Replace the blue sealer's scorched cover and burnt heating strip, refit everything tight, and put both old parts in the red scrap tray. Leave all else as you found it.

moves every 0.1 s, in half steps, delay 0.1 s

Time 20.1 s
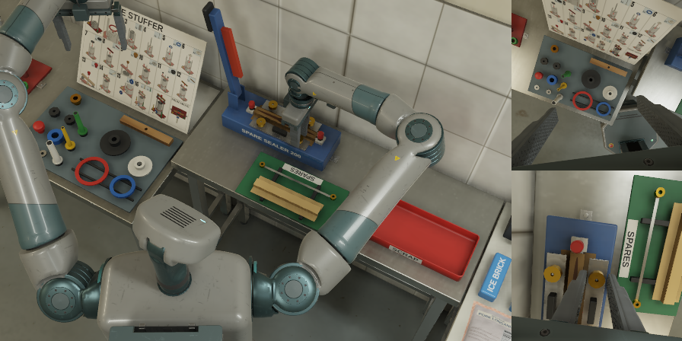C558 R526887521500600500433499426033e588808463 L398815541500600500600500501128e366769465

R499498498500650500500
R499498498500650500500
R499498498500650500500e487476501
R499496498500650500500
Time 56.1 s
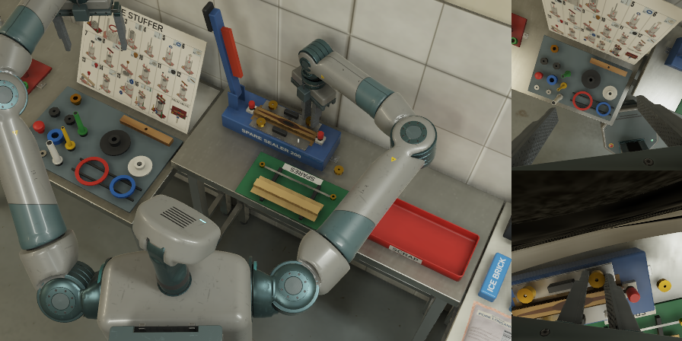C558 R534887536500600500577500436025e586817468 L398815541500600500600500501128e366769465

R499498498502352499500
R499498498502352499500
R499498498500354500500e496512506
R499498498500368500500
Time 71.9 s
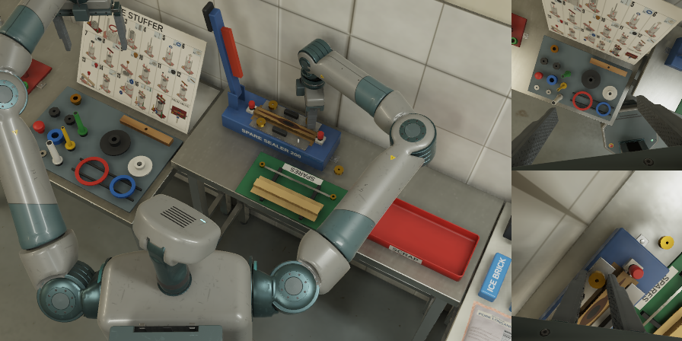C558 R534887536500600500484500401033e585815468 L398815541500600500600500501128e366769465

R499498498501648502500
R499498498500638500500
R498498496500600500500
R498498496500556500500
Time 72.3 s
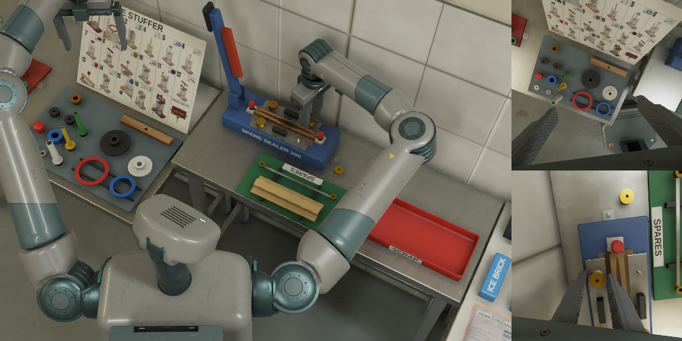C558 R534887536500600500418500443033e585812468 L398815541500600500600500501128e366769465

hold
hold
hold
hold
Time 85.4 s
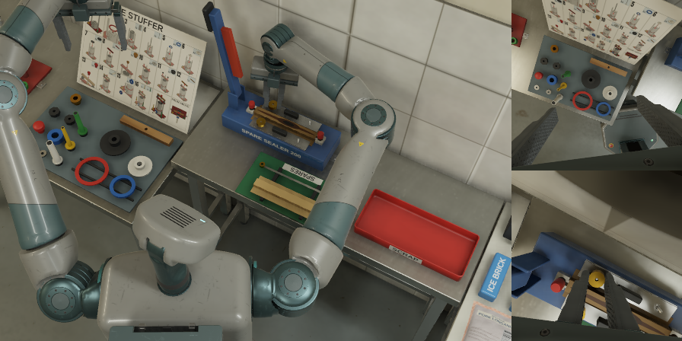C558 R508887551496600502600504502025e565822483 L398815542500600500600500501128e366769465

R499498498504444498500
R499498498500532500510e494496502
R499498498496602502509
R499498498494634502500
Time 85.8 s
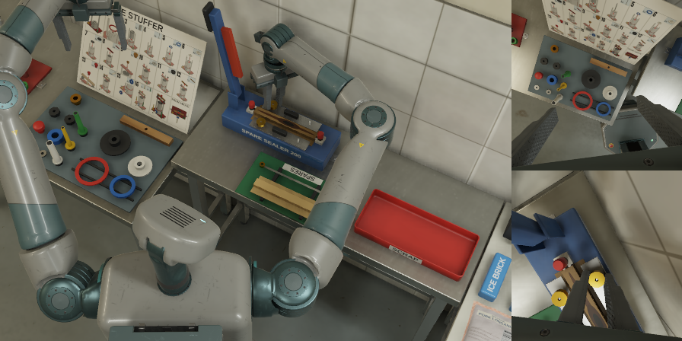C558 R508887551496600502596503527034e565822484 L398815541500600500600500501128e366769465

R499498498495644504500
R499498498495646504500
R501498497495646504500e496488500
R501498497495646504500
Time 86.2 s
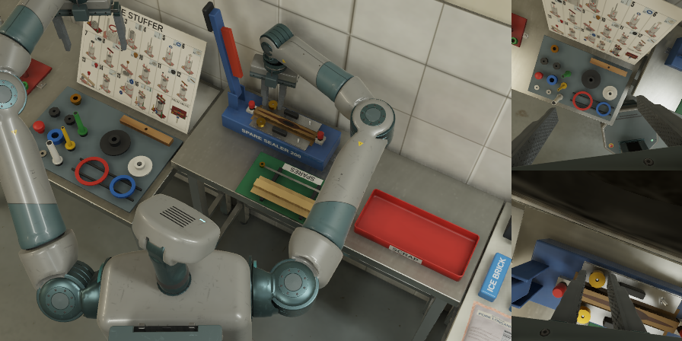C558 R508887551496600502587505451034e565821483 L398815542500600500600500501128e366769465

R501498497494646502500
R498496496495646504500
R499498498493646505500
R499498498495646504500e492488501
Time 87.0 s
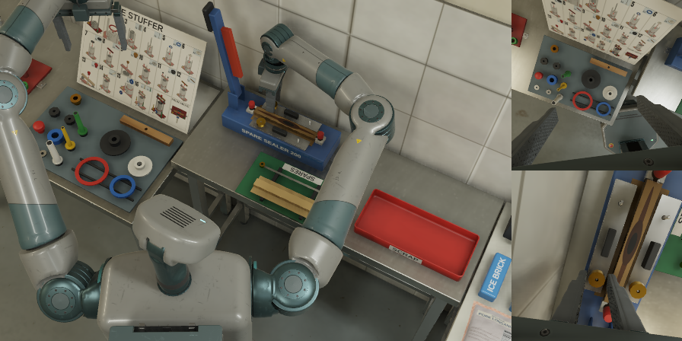C558 R508887551496600502446500416033e564816483 L398815541500600500600500501128e366769465

R498498496497602503500
R499498498498558501500
hold
hold
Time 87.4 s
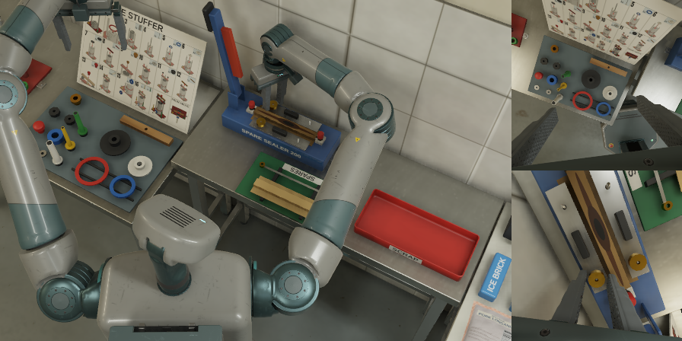C558 R508887551496600502410497456033e564814482 L398815541500600500600500501128e366769465

hold
hold
R500498496502454499483
R500498496504408498500
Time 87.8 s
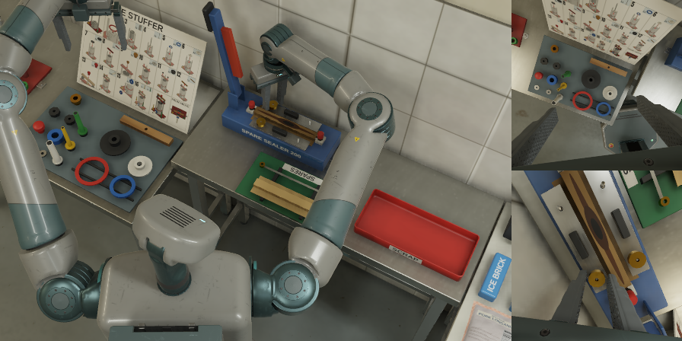C558 R508887551496600502411498454033e564814483 L398815542500600500600500501128e366769465

R501498497506372498500
R499498498506358498500
R499498498505356496500e494516507
R499498498505354496500
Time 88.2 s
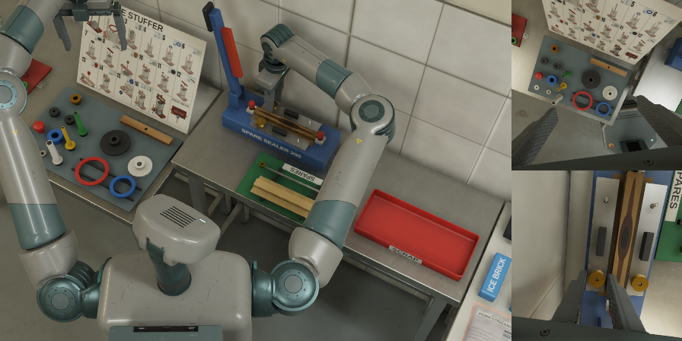C558 R508887551496600502466501406025e565817483 L398815542500600500600500501128e366769465

R499498498506354498500
R499498498506354498500
R499498498507354497491
R499498498507354497500e497512503
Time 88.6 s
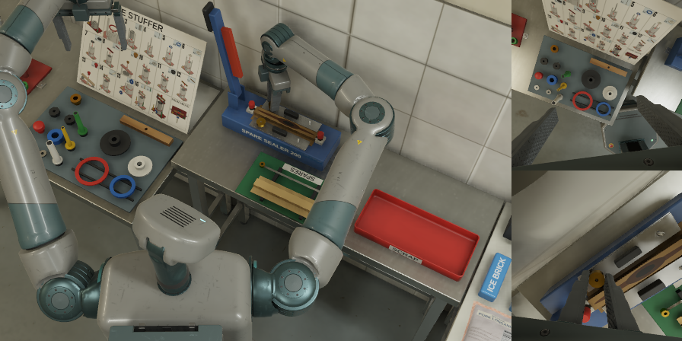C558 R508887551496600501545503411024e565820483 L398815542500600500600500501128e366769465

R499498498507354497500
R499498498507354497500
R499498498507352497500
R499498498507352497500
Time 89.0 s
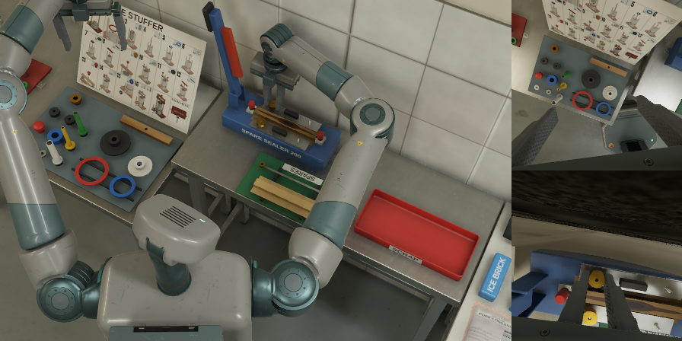C558 R508887551496600502596504472024e565821483 L398815542500600500600500501128e366769465

R499498498506352498500
R499498498506368498500e495508504
R499498498502444499500
R499498498500532500510
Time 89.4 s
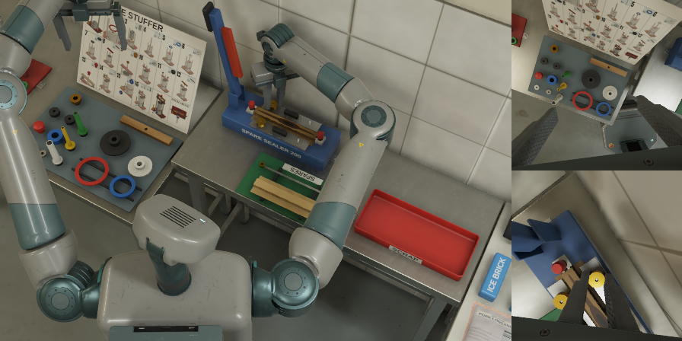C558 R508887551496600502591503541024e565823484 L398815541500600500600500501128e366769465

R499498498496602502509
R499498498496634502500
R499498498494644502500
R499498498494646502500e492488501
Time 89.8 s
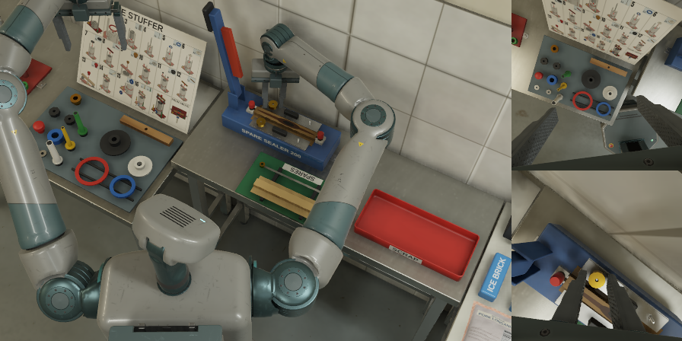C558 R508887551496600502598504480033e565822484 L398815542500600500600500501128e366769465

R499496498495646504500
R501496497495646504500
R500498496495646504500
R501498497495646504500
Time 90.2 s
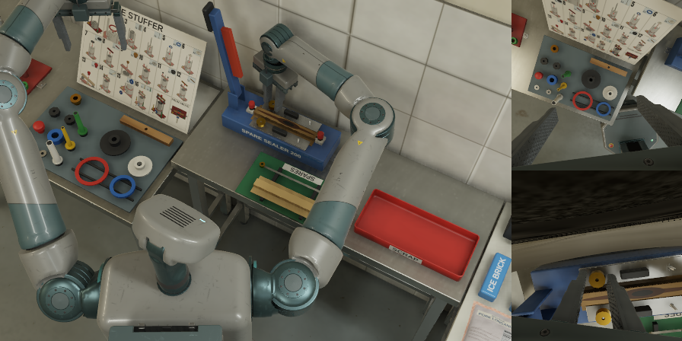C558 R508887551496600502552504415033e565819483 L398815541500600500600500501128e366769465

R499498498495646504500e492486501
R499498498493648503500
R499498498493648503500
R499498498495646504500
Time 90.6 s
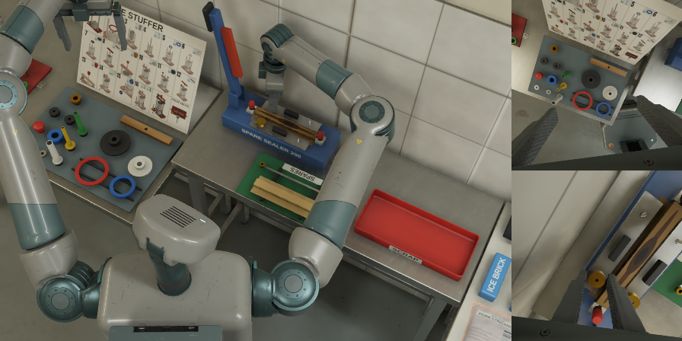C558 R508887551496600502473501404033e564817483 L398815541500600500600500501128e366769465

R499496498495646504500
R501498497497632503500
R500498496498556501500e493494503
R498498496502468499483
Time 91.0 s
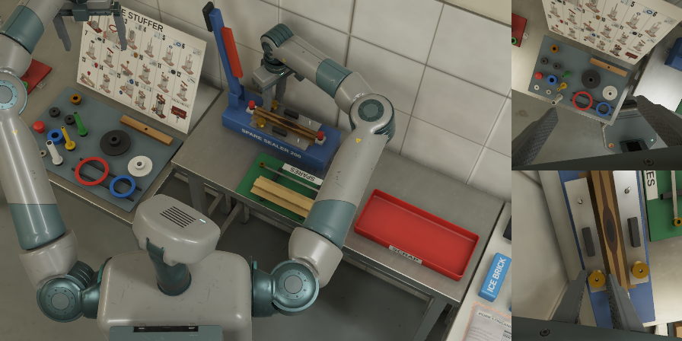C558 R508887551496600502417498444033e564815483 L398815541500600500600500501128e366769465

R499498498503398497500
R499498498506366498500
R499498498505356496500
R499498498507354497500e498518505
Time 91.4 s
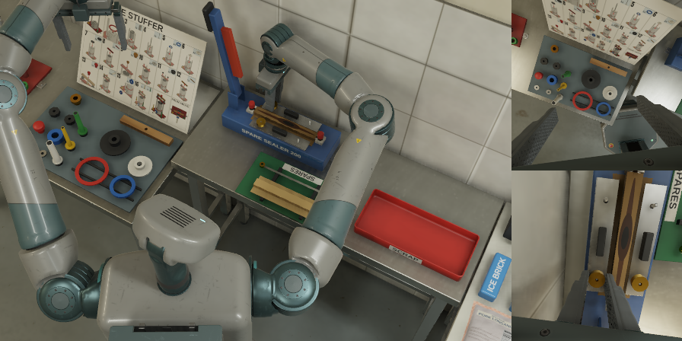C558 R508887551496600502466500406026e565817483 L398815542500600500600500501128e366769465

R499498498507354497500
R499498498507354497500
R499498498507354497500
R499498498507352497500e497512503
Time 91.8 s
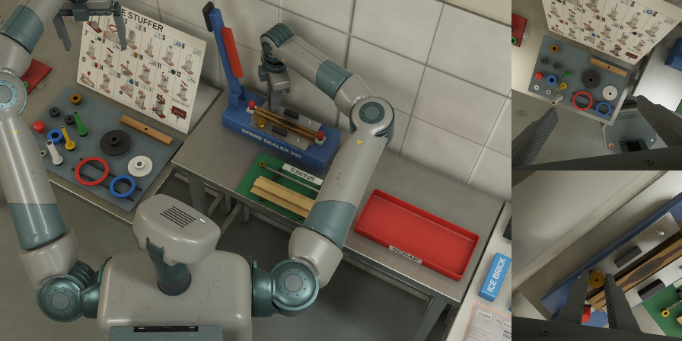C558 R508887551496600502545503411026e565820483 L398815542500600500600500501128e366769465

R499498498507352497500
R499498498506352498500
R499498498506354498500
R499498498506354498500
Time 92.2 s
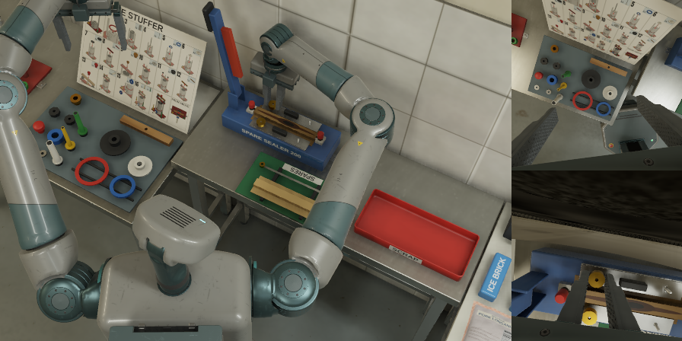C558 R508887551496600502596504472026e565821484 L398815542500600500600500501128e366769465

R499498498507354497500
R499498498506368498500e495508504
R499498498504444498500
R499498498500532500510
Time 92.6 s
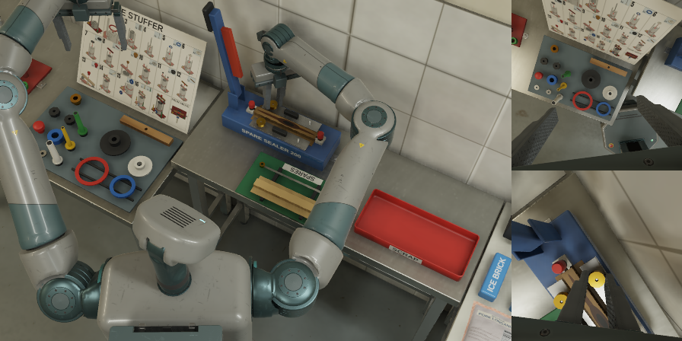C558 R508887551495600502591504541026e565823484 L398815541500600500600500501128e366769465

R499498498496602502507
R499498498494634502500
R499498498494644502500
R499498498494646502500e492488501
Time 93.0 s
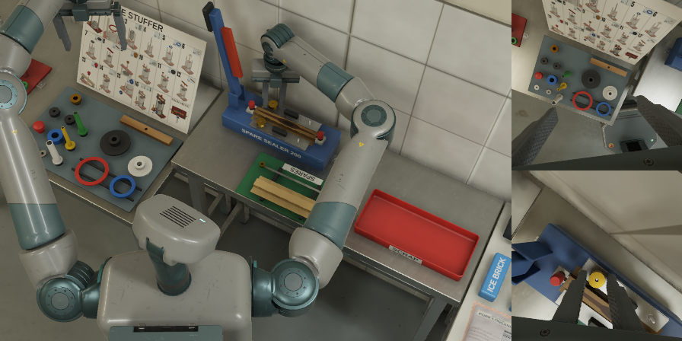C558 R508887551496600502598505479033e565822483 L398815542500600500600500501128e366769465

R499498498494646502500
R499498498495646504500
R501498497495646504500
R501498497495646504500e496488500
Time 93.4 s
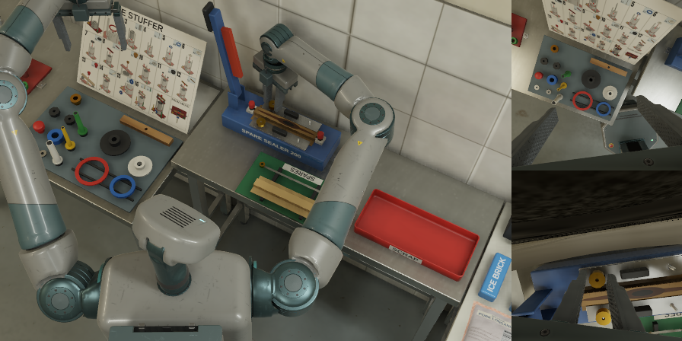C558 R508887551496600502552504415033e565820483 L398815541500600500600500501128e366769465

R501498497493646505500
R498498496493646505500
R498498496493646503500
R499498498494646502500
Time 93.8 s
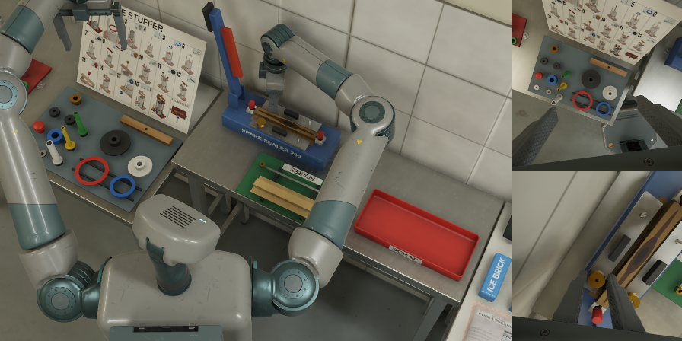C558 R508887551496600502473501404033e565817483 L398815541500600500600500501128e366769465

R499496498494646502500e488484503
R499496498494640502500
R501498497496602502500
R499498498498558501500
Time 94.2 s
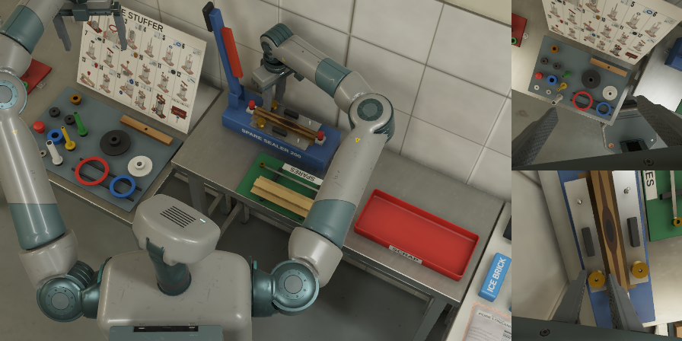C558 R508887551496600502414497449033e564815483 L398815541500600500600500501128e366769465

hold
hold
hold
hold
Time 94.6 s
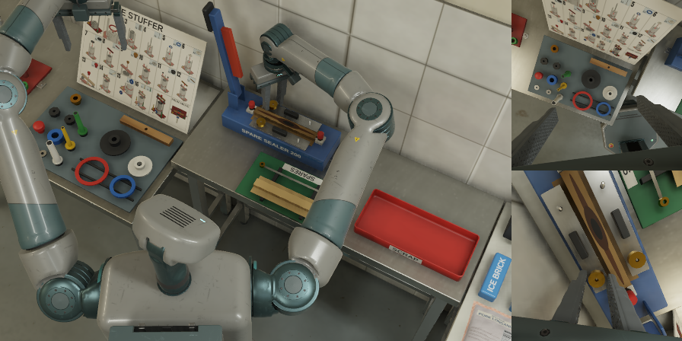C558 R508887551496600502410497457033e564814483 L398815542500600500600500501128e366769465

R501498497502454499483
R501498497504408498500
R498498496506372498500
R501498497507360497500
R501498497507356497500e498514505
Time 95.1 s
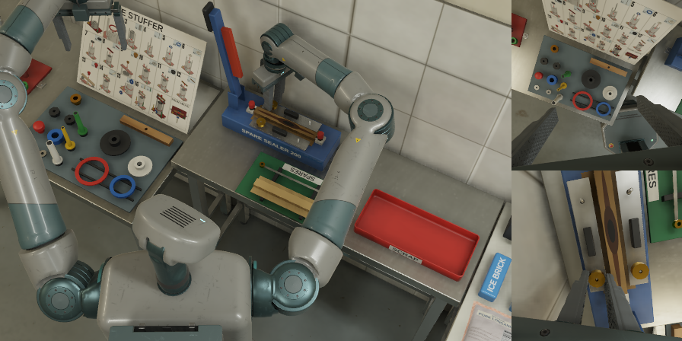C558 R508887551496600502439499421026e564817483 L398815542500600500600500501128e366769465

R501498497507354497500
R501498497507354495500
R499498498507352497500
R499498498507352497500
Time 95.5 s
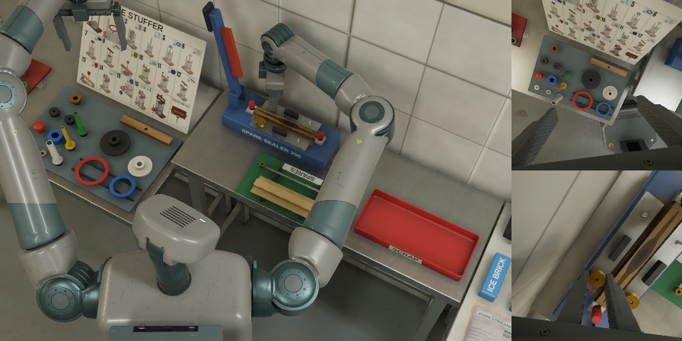C558 R508887551496600502516502401026e565819483 L398815541500600500600500501128e366769465

R499498498507352497500
R499498498507354497500e497512503
R499498498507354497500
R499498498508354499500
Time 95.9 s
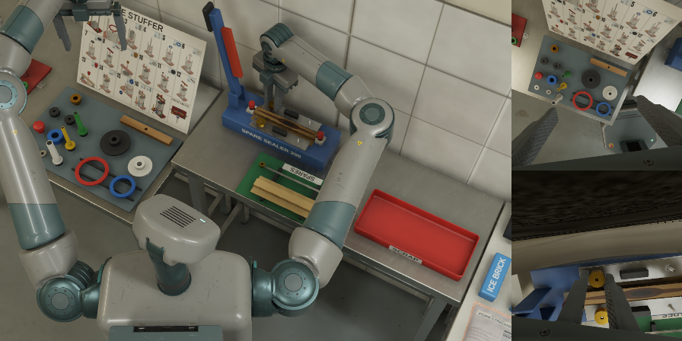C558 R508887551497600502583504444026e565821484 L398815541500600500600500501128e366769465

R499498498506354499500
R499498498506354498500
R499498498506368498500e495510504
R499498498504444498500
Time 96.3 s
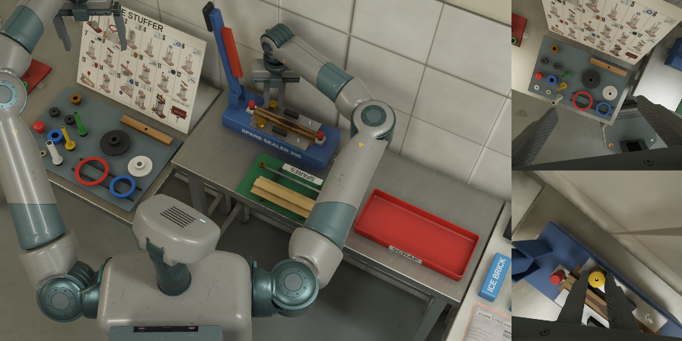C558 R508887551496600502597504522026e565823484 L398815541500600500600500501128e366769465

R499498498500532500510
R499500498496602502507
R499498498494634502500
R499498498494642502500e494488501
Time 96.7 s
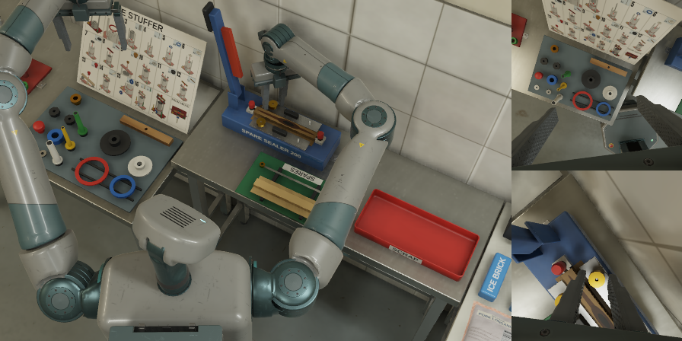C558 R508887551496600502599504509033e565823484 L398815541500600500600500501128e366769465

R499498498494646502500
R499498498494646502500
R499498498494646502500
R501498497495646504500
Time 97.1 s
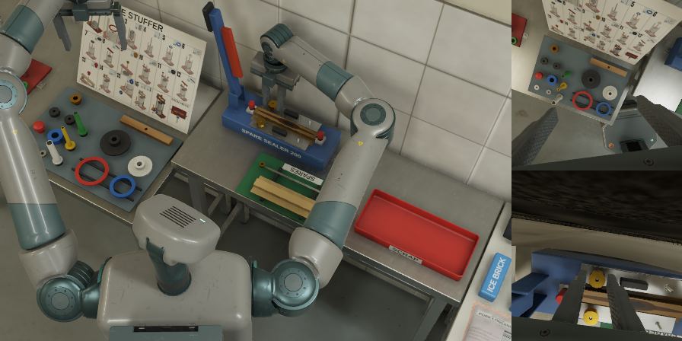C558 R508887551496600502575504434033e565820483 L398815541500600500600500501128e366769465

R499498498495646504500e494488501
R501498497495646504500
R499496498495646504500
R499496498494646502500
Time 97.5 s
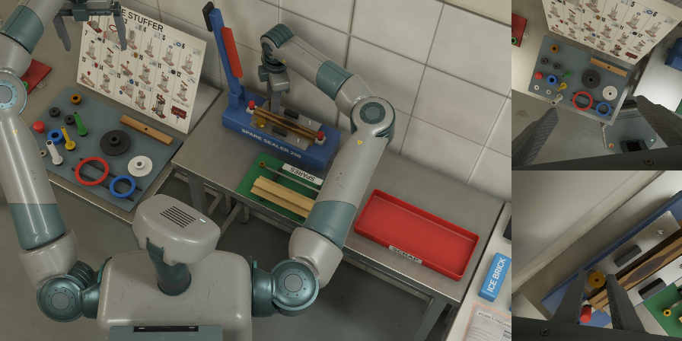C558 R508887551496600502504503400033e565818483 L398815541500600500600500501128e366769465

R499498498493648503500
R499498498495648504500e492486501
R499498498495632504500
R501498497498556501500
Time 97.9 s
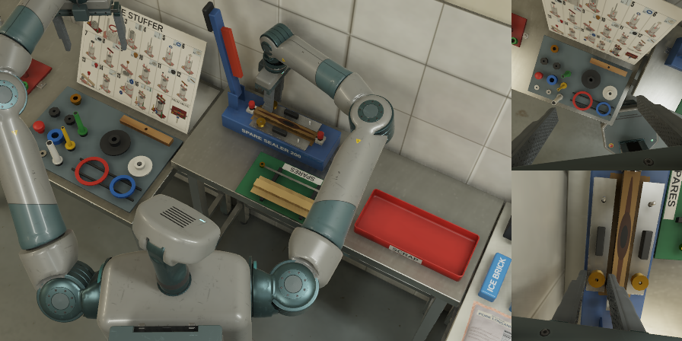C558 R508887551496600502429499429033e564816483 L398815542500600500600500501128e366769465

R500498496502468499483
R499498498506398498500
R499498498506366498500
R499498498505356496500e495514504
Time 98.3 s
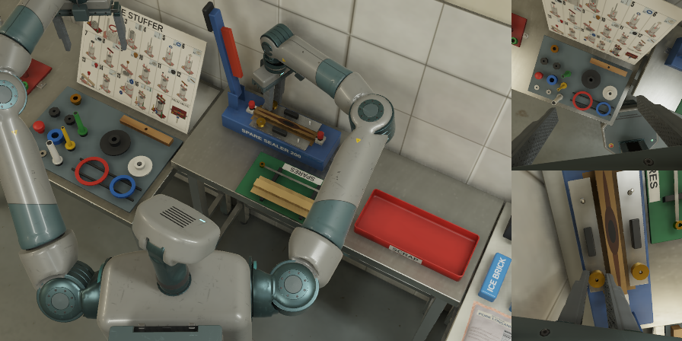C558 R508887551496600502439499421024e565817483 L398815542500600500600500501128e366769465

R499498498507354495500
R499498498507354497500
R499498498507354497500
R499498498507354497500
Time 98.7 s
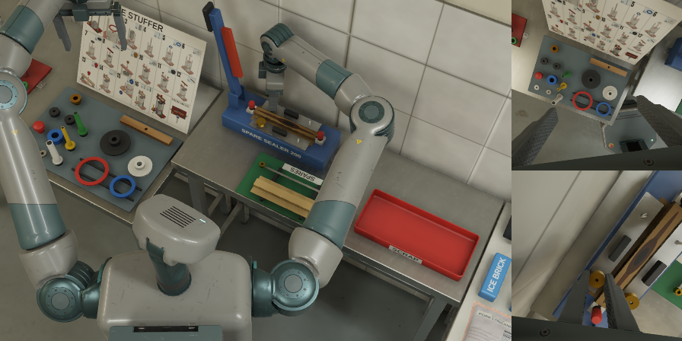C558 R508887551496600502516502401024e565819483 L398815541500600500600500501128e366769465

R499498498507352497500
R499498498507352497500e497510503
R499498498506352498500
R499498498507354497500
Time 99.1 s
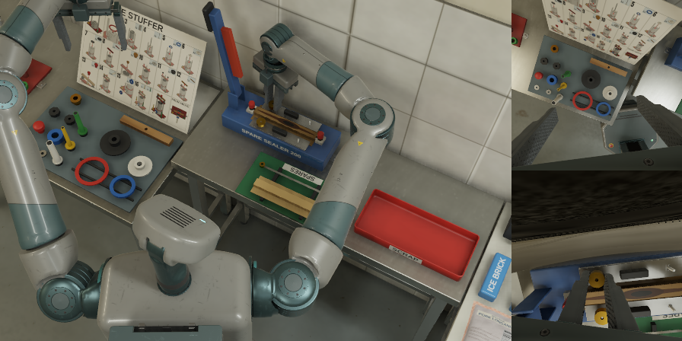C558 R508887551496600502583504444024e565821483 L398815541500600500600500501128e366769465

R499498498507354497500
R499498498507354497500
R499498498506368498500
R499498498502444499500
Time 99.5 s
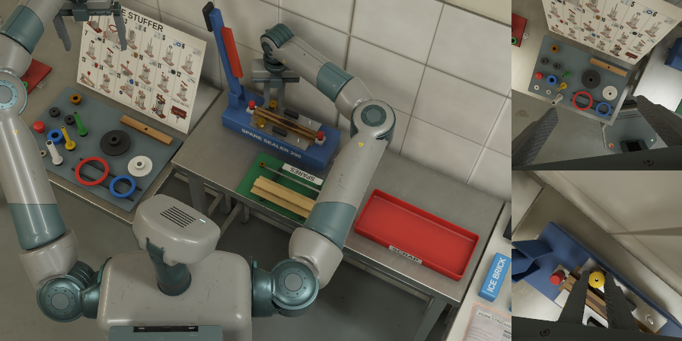C558 R508887551496600502597503522024e565823484 L398815541500600500600500501128e366769465

R499498498500532500510e494496502
R499498498496602502509
R499498498494634502500
R499498498495644504500
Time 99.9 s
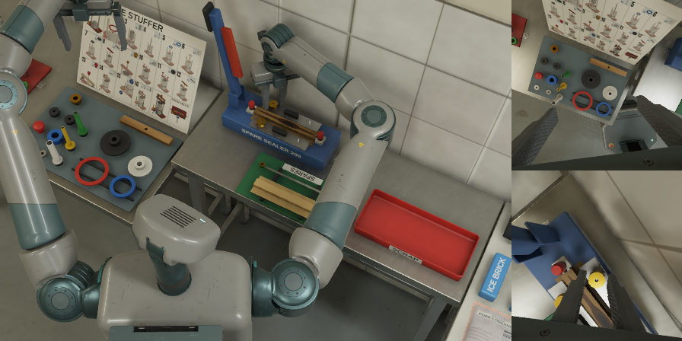C558 R508887551496600502599504509033e565822484 L398815542500600500600500501128e366769465

R499498498495646504500
R499498498495646504500e496488500
R501498497494646502500
R501498497493646503500
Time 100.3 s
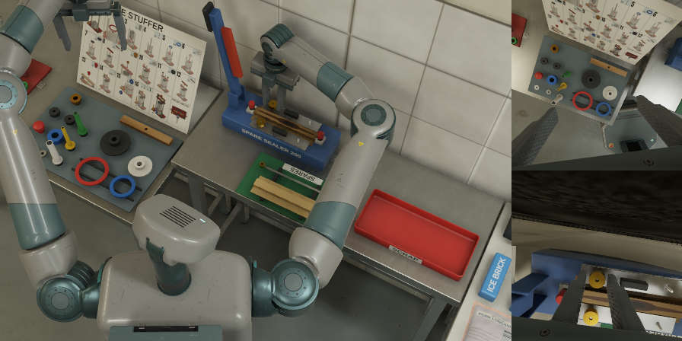C558 R508887551496600503575505434033e565820483 L398815542500600500600500501128e366769465

R499498498493646505500
R499498498495646504500
R499498498495646504500e494486501
R501498497494646502500
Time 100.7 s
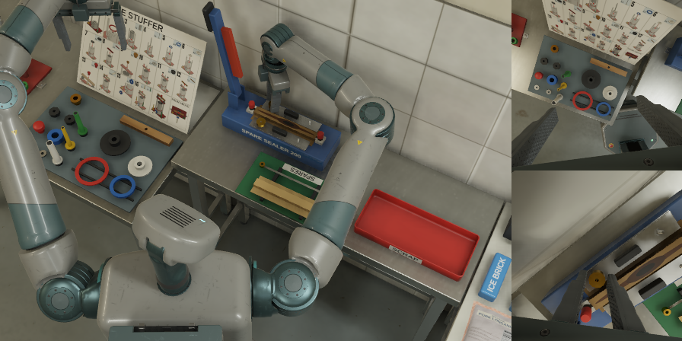C558 R508887551496600502504502400033e565818483 L398815542500600500600500501128e366769465

R498496496494646502500
R498496496494646502500
R499498498495640504500
R501498497497602503500
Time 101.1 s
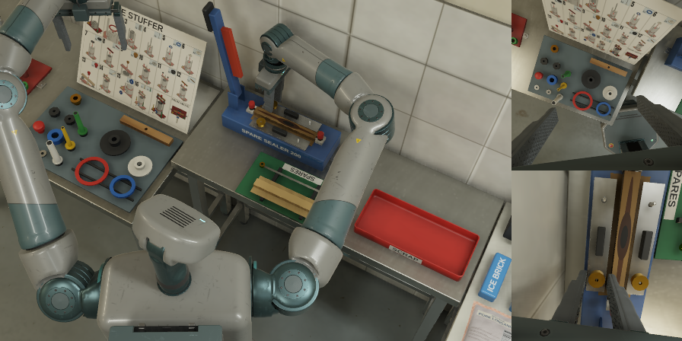C558 R508887551496600502430499429033e564816483 L398815541500600500600500501128e366769465

hold
R499498498500522500500
R499498498
hold
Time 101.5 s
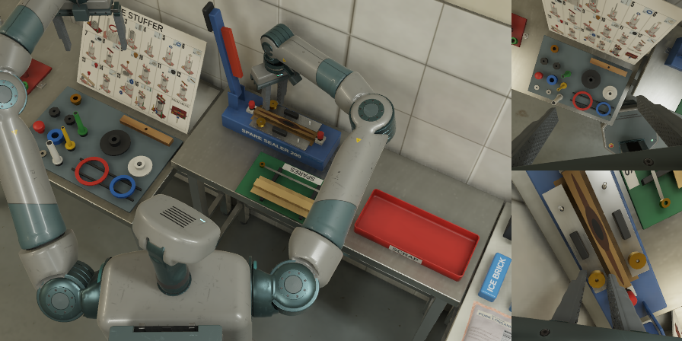C558 R508887551496600502410497457033e564815483 L398815541500600500600500501128e366769465

hold
R499498498502454499483
R499498498504408498500e495510504
R499498498506372498500
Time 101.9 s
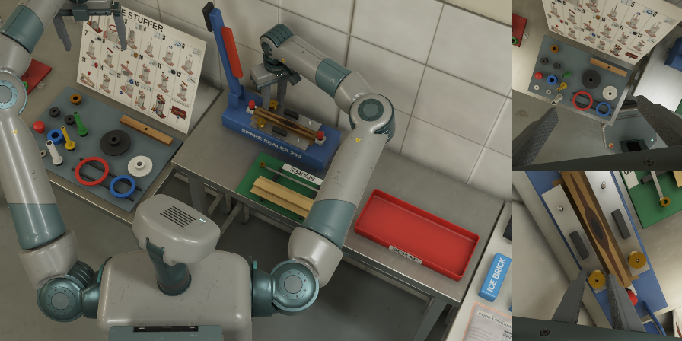C558 R508887551496600503415498448024e564816483 L398815541500600500600500501128e366769465

R499498498505358496500
R501498497507356495491
R501498497507354495500
R501498497507354497500e498514505
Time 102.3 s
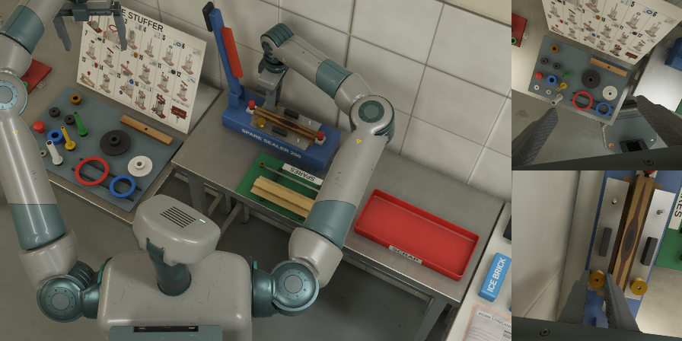C558 R508887551496600502475501403024e565818483 L398815542500600500600500501128e366769465

R501498497507354497500
R499498498507354497500
R499498498507354497500
R499498498507352497500
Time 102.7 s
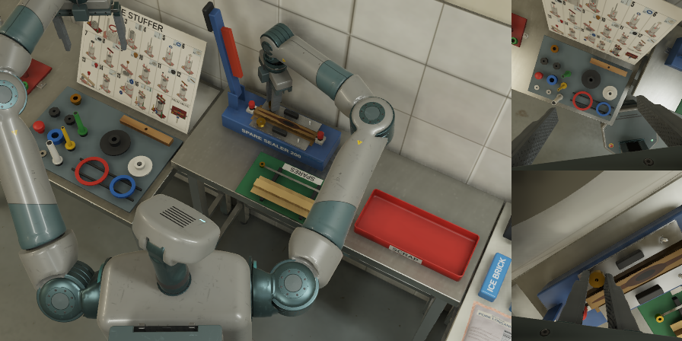C558 R508887551496600502554504416024e565820483 L398815541500600500600500501128e366769465

R499498498507352497500
R499498498507352497500e497510503
R499498498507354497500
R499498498506354498500
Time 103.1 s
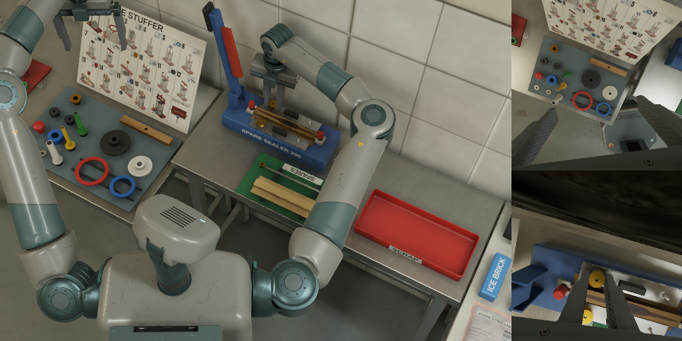C558 R508887551496600502598504482024e565822483 L398815541500600500600500501128e366769465

R499498498506368498500
R499498498504444498500
R499498498500532500510
R499500498496602502509e493492503
